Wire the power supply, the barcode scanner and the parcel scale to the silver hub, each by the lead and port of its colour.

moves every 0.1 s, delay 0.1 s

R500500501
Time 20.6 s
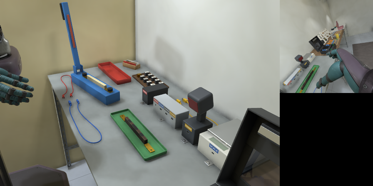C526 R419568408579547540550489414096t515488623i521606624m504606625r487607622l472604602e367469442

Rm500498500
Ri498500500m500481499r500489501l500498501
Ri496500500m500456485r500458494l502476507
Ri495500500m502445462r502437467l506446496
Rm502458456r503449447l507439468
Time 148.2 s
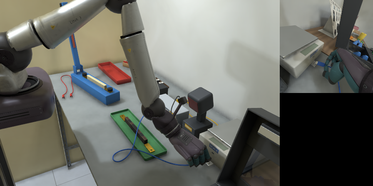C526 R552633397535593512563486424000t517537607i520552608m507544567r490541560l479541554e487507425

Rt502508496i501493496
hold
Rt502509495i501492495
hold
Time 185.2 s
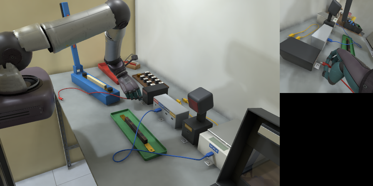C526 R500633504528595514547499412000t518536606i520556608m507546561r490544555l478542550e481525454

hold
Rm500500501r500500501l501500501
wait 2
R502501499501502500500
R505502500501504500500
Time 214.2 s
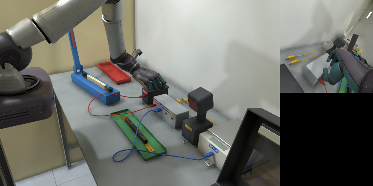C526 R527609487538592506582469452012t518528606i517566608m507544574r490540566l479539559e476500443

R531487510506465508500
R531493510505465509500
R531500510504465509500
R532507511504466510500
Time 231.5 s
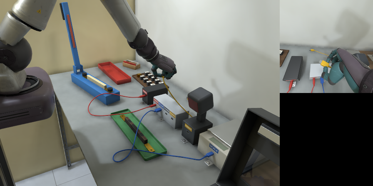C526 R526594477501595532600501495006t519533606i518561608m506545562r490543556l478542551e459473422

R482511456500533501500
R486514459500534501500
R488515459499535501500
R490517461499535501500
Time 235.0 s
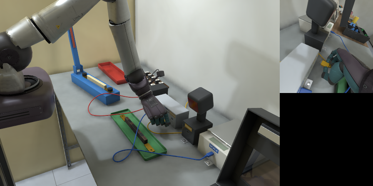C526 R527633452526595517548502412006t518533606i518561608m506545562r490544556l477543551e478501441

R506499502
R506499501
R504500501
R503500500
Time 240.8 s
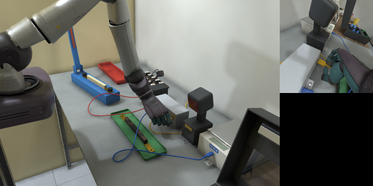C526 R528633453528595515547500412012t517528606i518566608m506544571r490540562l478540555e478502442

Rm500500503r500500502l501499504
Rr500500502
R499500498t500505500i500495500m500500501r500500503
hold
R499501498i500495500
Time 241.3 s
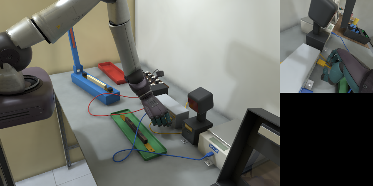C526 R528633452528595515547500412009t517530606i518564608m506544574r490540565l479539559e478502442

R499501498i500495500
Rt500501500i500495500
R500500497t500502500i500495500
R501500497t500503500i500495500
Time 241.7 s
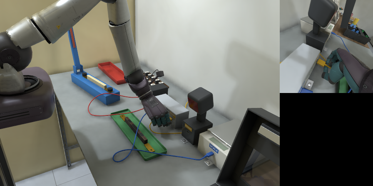C526 R528634452528595515547500412002t517534606i518557608m506544574r490540566l479539559e478502442

R503500498t500503500i500495500
R505500500t501503500i501495500
R506500502t500503500i500499500
R507499504t501502499i501496498r500500499
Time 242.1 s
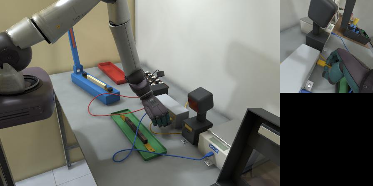C526 R529633452528595515547500412000t516536607i519554609m506544574r490540566l479539559e478502442

R508499506t502506496i502492495m500500498r500500498l500500498
R509499508t503510494i503487492m500500497r500500497l501500497
R511498510t503511494i502487492m500500497r500500497
R512498512m500500497r500500497l501501497
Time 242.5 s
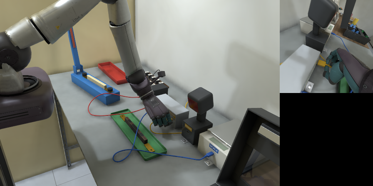C526 R530633452528595515546500411000t515538605i519554608m506544572r490540563l479539557e479503442

Rm500500497r500500497
R509498508m500500497r500500497l500500498
R506499505m500500497r500500497l500500498
R502500501
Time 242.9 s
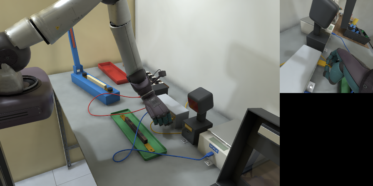C526 R530633452528595514546500411000t516538605i519554608m506544569r490540560l479540554e479503442

R499500499m500500497r500501497l500501498
R496500497
R496500497m500500497l500501498
R497500498m500500497r500501499
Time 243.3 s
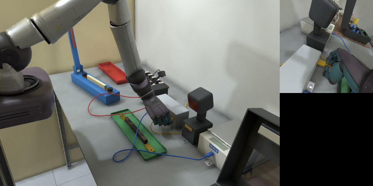C526 R529634452529595515547500412000t517538605i520553608m506544565r490540557l478541552e478503442

R501498501m500501498l500501499
R505496503r500502499
R505496504
R505497503
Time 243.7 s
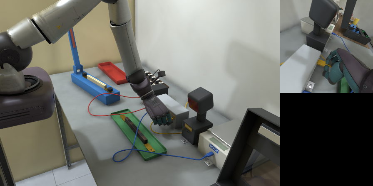C526 R529633452528595515547500412000t517538605i520553608m506545563r490542556l478542551e478502442

R502498501
R500499499
R499499498
hold
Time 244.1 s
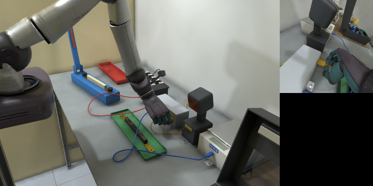C526 R529633452528595515547500412000t517538605i520553608m506545563r490542556l478542551e478502442

hold
hold
Rt501509495i501490493l500500501
Rt501502499i500498497m500499505r500498502l501498502
Rt500495500i499507499m500499508r500498507l500499504
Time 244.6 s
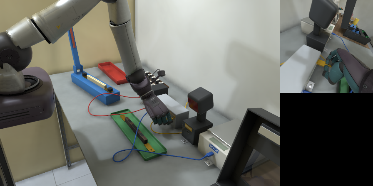C526 R529633452528595515547500412000t518537605i520554608m506545564r490542557l478541552e478502442

Rt500492502i499511500m500500508r500499506l500498505
Rt500492503i498511500m500500506r500499504l500499504
Rt500493502i498508500m500499504r500500502l500500502
Rt501496500i499502500r500500502l501500502
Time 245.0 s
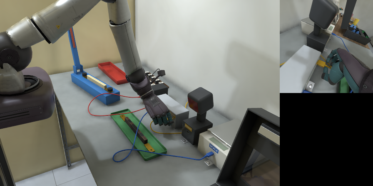C526 R529633452529595515547500412011t517529608i518565608m506544573r490540563l478539557e478502442

Rt501499499i500499500m500500501r500500502
Rt500501499r500500502l500500502
R499499498t500502500r500500502l500500502
R499496498t500502500
R498490498
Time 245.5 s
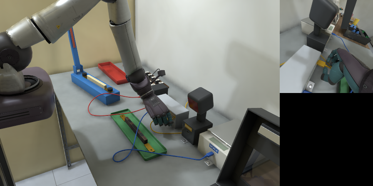C526 R529632452528595515547500412011t518529607i518565608m506544574r490540566l478539559e478501441

R497482498
R496474499500499500500
R498466503500497500500
R502462510500495500500
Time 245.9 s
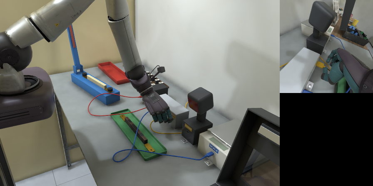C526 R529626452528595515548500412010t518530607i518565608m506544574r490540566l479539560e475495439

R510461521500491500500
R519463532500488500500
R527468542500485500500
R532474549500483500500
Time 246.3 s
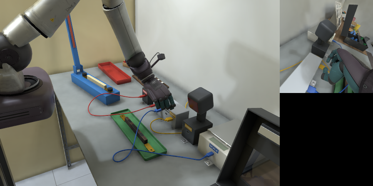C526 R532613460527595518557500418010t518530607i518565608m506544574r490540566l479539560e470488436

R536481553500482500500
R537488555500482500500
R536497554500482500500
R534507551500483500500
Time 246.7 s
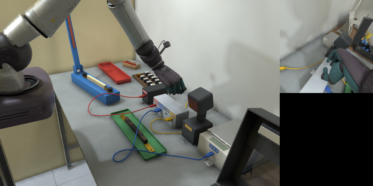C526 R544607479522595522572500431010t518530607i518565608m506544574r490540566l479539560e473493438

R531517546500484500500
R528526542501485500500
R525532538501487500500
R523537535501488499500
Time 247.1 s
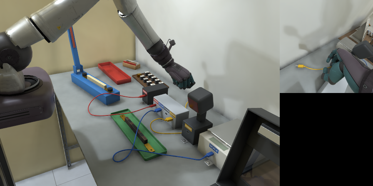C526 R554613495517595526583500445010t518530607i518565608m506544574r490540566l479539560e480505442

R521537531500489499500
R518535527500490499500
R514529522500492499500
R510522515501494500500
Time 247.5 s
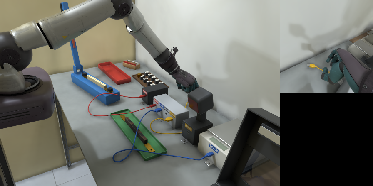C526 R562624506514595527590500456010t518530607i518565608m506544574r490540566l479539560e484520447

R505514509
hold
R500502500500499499500
hold
